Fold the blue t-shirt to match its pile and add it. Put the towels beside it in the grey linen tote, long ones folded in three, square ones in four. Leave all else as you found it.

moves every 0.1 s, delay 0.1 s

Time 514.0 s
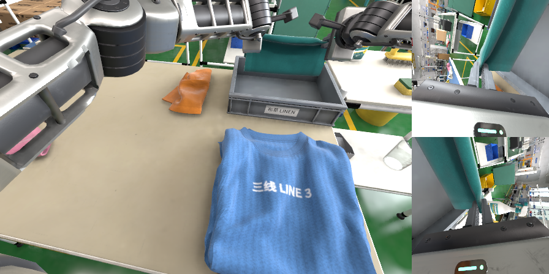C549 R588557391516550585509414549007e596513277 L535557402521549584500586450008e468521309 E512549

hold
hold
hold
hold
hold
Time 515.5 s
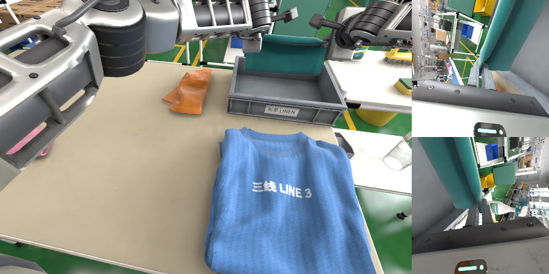C549 R588557391516550585509414549007e596513277 L535557402521549584500586450008e468521309 E512549

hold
R500508502501500500500e497502503 L500508502
R500516504 L500517504501500500500
R501520505501500499500 L501521506
R501520505502500500500 L501519506501500499500
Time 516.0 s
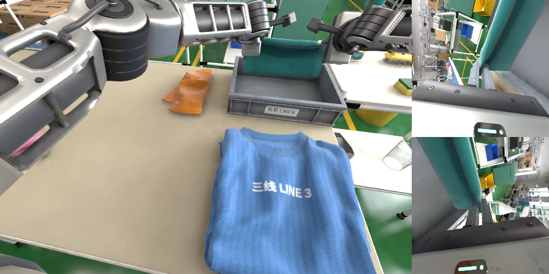C549 R588561392516550585509413549007e595516278 L535561403521549585499587450008e470525309 E512549

R501519505 L500519505502500499500
R500519505501500500500 L500520505
R500519505501500499500 L500520505501500500500
R501519504 L500518503
R500515498498500500500 L499515498497500501500
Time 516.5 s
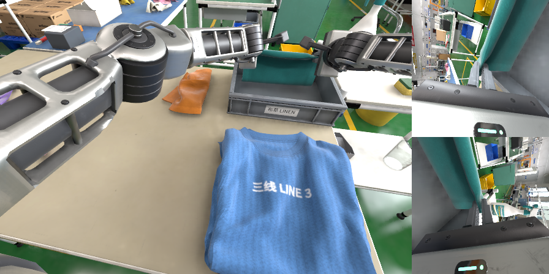C549 R588572395516548586509412547007e592524281 L535572405521547585500587451008e475533307 E512549

R498511491494501501500 L498512492493500501500
R498509488492501502500 L498509488491501502500
R498510487491500502500 L497509487491501502500
R498511486489500502500e503498499 L497511486489501502500
R497512484487500502500 L497513484487501502500
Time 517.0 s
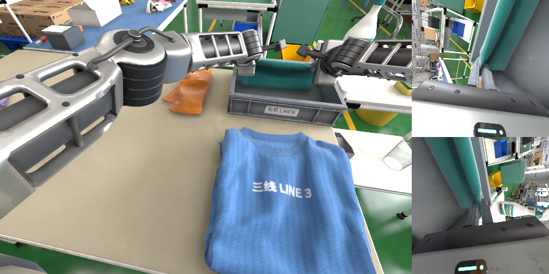C549 R587578390515559579511419558007e594522280 L534578400521559578497580440008e472532308 E512549

R497513484486500503500 L497513484487501503500
R497513484486500503500 L497512483487502503500
R497513484487500503500 L497513483487502502500
R496513483487500502500 L496514484487501502500
R497514483487500502500 L496514484487501503500
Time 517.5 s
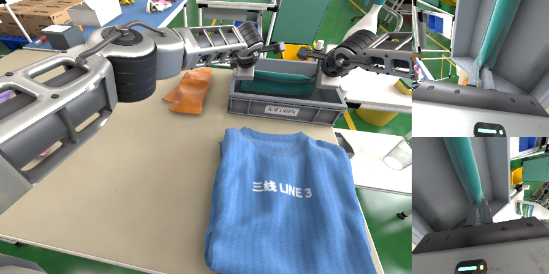C549 R585585382512577563514436576007e594522280 L532584392520576562492564424008e470532309 E512549

R497513485488500503500 L498513484488501503500
R498508490492500502500 L499508490492501502500
hold
L499500500499500500500
hold
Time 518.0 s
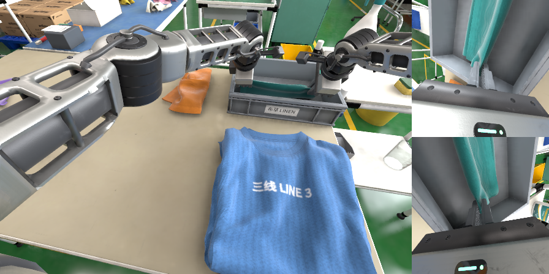C549 R584589376510585551516448584007e593523280 L531589387518585550489552415008e472533308 E512549

R500500500499500500500
hold
hold
R499503494497500500500 L499503494497500501500
R498506489494500501500 L497506489494501501500
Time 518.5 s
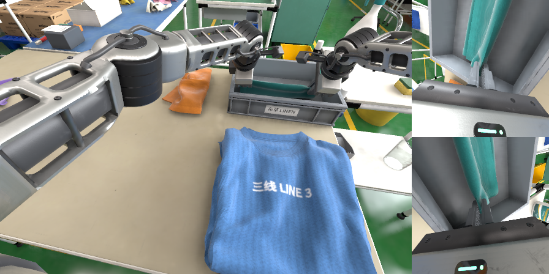C549 R584589376510586551516448584007e593523280 L531589387518585550489552415008e472533308 E512549

R498507486493500501500 L497507486493501501500
R498508487494500501500 L497507487494500501500
R499505492496500501500 L499504491496500501500
L499502497
hold
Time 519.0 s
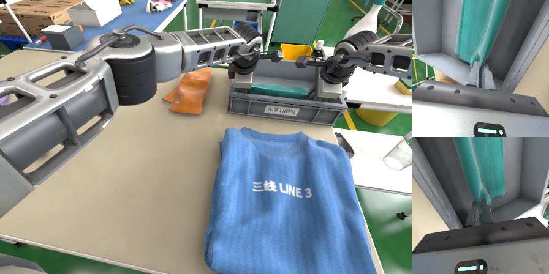C549 R583592371508590543517457589007e594523280 L530592381517589541488544411008e469533309 E512549

hold
R500500499
R500500499500500500505 L500500500500500500504
L500499499
R500499499500500500514 L500499499500500500512
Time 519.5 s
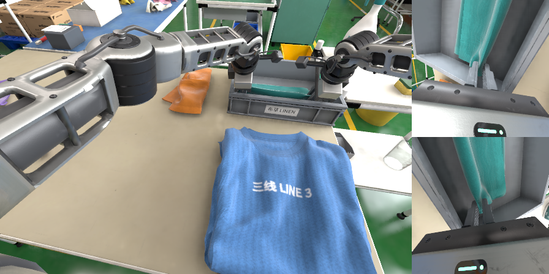C549 R583592370508590543517457589012e594523279 L530592381517589541488543411013e469533309 E512549

L499499499
R500497498 L499497498
R499489494500500500497 L499489495
R498480490501500500500 L499480490501500500500
R497475488501500500503 L497475488e480479506
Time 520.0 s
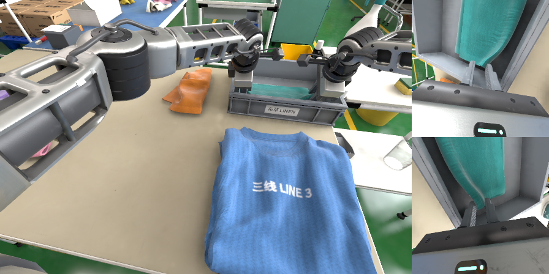C549 R583587368508590543517456588021e597519277 L530587378517589542488544411025e465530310 E512549

R497475488501500500500 L497475488501500500500
R498477491501500500500 L496477491501500500500
R498478493501500499500 L497478492501500500500
R498477494501500499500 L496477494501500500500
R498477494501500500500 L496477494501500499500
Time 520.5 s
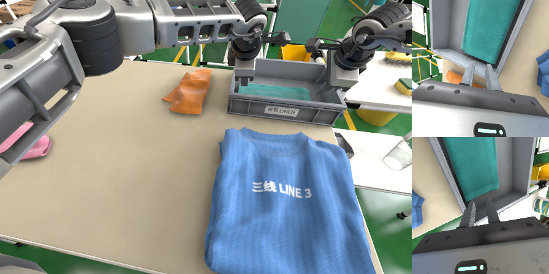C549 R582575363509589545516454587024e602512272 L528575374517588544488546412025e457521312 E512549

R498478493501500500500 L496477494501500499500
R497479494501500500500 L496479495501500500500
R499487496 L497487497
hold
R500500501500500500500 L500500500
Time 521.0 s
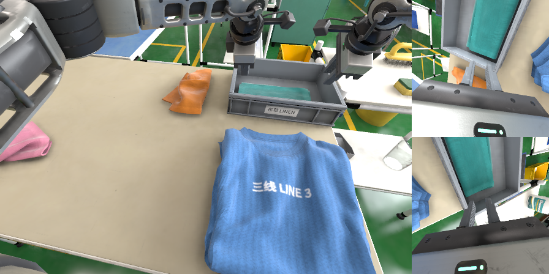C549 R581567361509588547516453587024e604508269 L526567371518587545488548413025e453516312 E512549

hold
hold
hold
R500498500e499495500 L500498500
R500493500e499490500 L500493500e500492500
R500484500e500483500 L500485500e500484500
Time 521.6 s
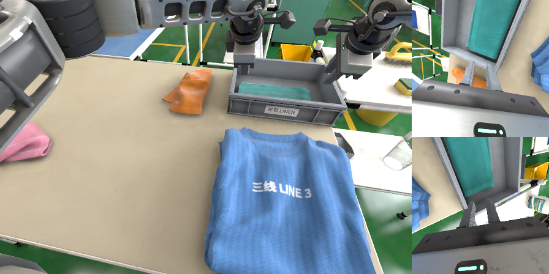C549 R581567361509588547516452586024e603506269 L526567371518587545488547413025e453515312 E512549

R500477500e500478500 L500477500e500478500
R500473500e500475499 L500473500e500475500
R500473500e500476499 L500473500e500476500
R500475500e500477499 L500475500e500477500
R500478500e500478500 L500478500e500478500
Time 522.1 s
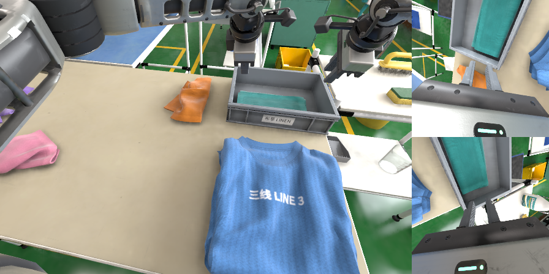C549 R581565361509588547516452586024e603505269 L526565371518587545488548413025e454514312 E512549

R500479500e500478500 L500478500e500478500
R500481500e500479500 L500481500e500479500
R500487500e500482500 L500487500e500482500
hold
R500499500
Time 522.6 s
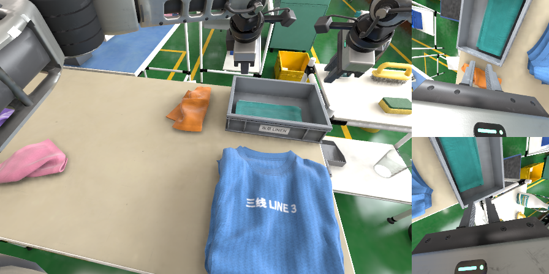C549 R581567361509588547516452586024e603507270 L526566371518587545488548413025e454516312 E512549

hold
hold
L500498500
R497500498501501501500 L496500501500498499500
R488499493503503506500 L481507503499493497500
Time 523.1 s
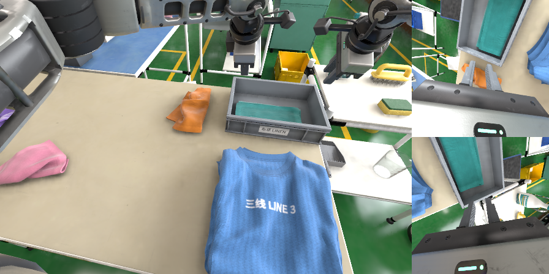C549 R581567361509588547516452586024e603507269 L526566371518587545488548413025e453516312 E512549

R478497487505504510500 L464514504497487496503
R474496485507505512500 L456517505496485495500
R473497484507505513500 L457516505496485494500
R474498484506505513500 L458516506496484494500
R473497484506505513500 L458516505495484494503
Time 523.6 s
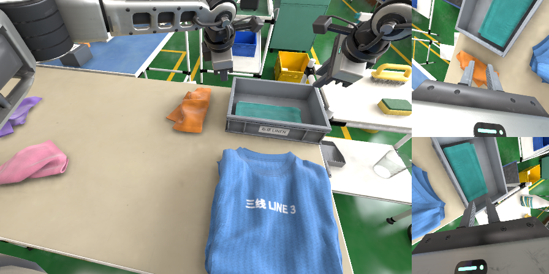C549 R569565354496583556533449579024e609507263 L507574374515588544514543411028e436519312 E512549

R473497484506506513500 L457516505496485494500
R473497485506505514500 L459517505496485494500
R474496485503501515500 L466521505495485494500
R474495485501498516503 L474524505495486493500
R474495486500496516500e507504492 L478526505495486492500
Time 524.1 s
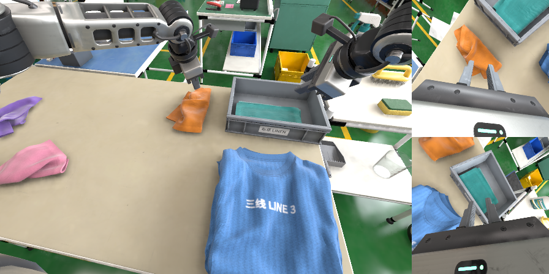C549 R555563345480575563551453572024e614510258 L487584376513590541543532415031e423525309 E512549

R473495486499496516500 L478525505495486492500
R473494485499496517500 L478525505495486492500
R473495485500496517503 L478525505495486492500
R474494486500496517500 L478525505495486492500
R473494485500496516500 L478525505495486492500
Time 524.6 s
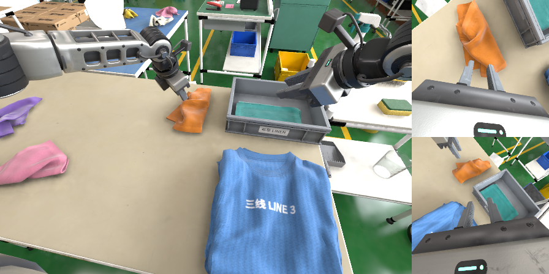C549 R541561338454565560557470576030e617514255 L475597379517592536567516428031e417533307 E512549

R473494485500496516500 L478525505495486491500
R473494485500496517504 L478525505495486491500
R473494486499496517500 L478526505495486492500
R476495487499496515500e500506501 L480523505495487493500
R485497492500497509500e500503501 L488513503497492496500
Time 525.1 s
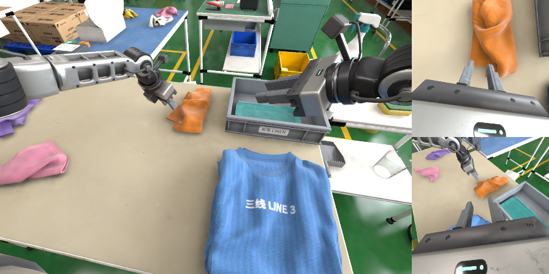C549 R527557330433549556558488581034e618519254 L463611381522592532585498447031e414541305 E512549

L496504500
R500500499
hold
L500503501
L502511504
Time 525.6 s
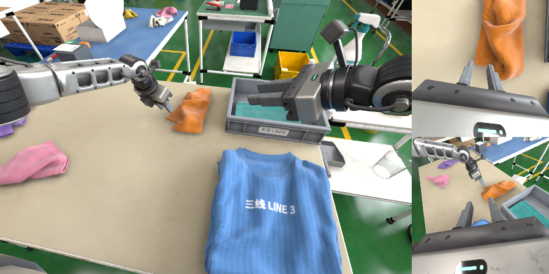C549 R524557328429545554557491582034e618520254 L461614382523592532587496451031e415542305 E512549

L504520506
L505524507
L504523507
L502516505
L501509503
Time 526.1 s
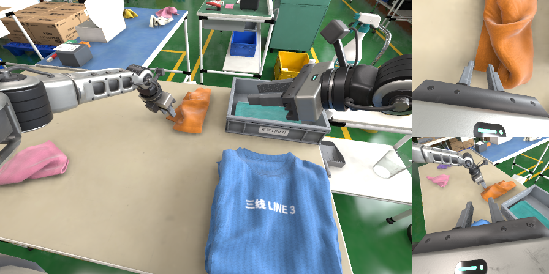C549 R524557328429545554557491582034e618520254 L463624385523592532587495451031e423548306 E512549

L501505502
L500505501
hold
hold
L502502499
